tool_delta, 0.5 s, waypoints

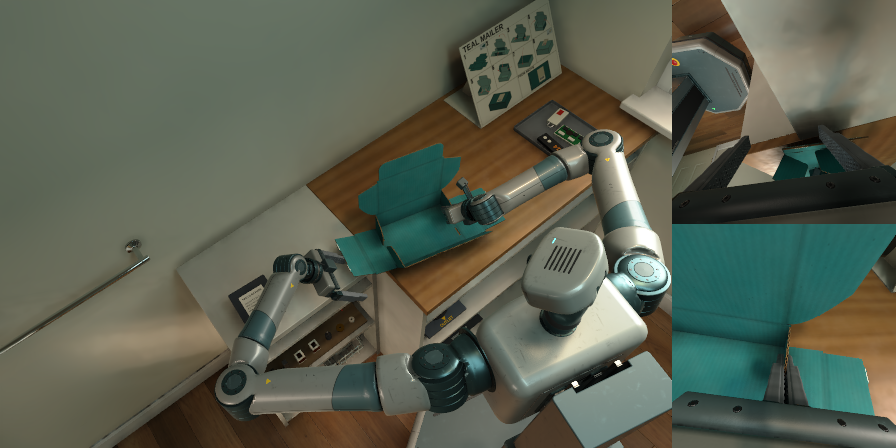R 230 1435 973, -28 78 56, 91 4 41, 2. L -74 1411 728, 58 77 26, -40 -1 92, 124. Base. Camera 1455, -7 84 55, 100 9 0

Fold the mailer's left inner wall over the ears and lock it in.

R488499515496499497498 L431497487489517508500 B500500500
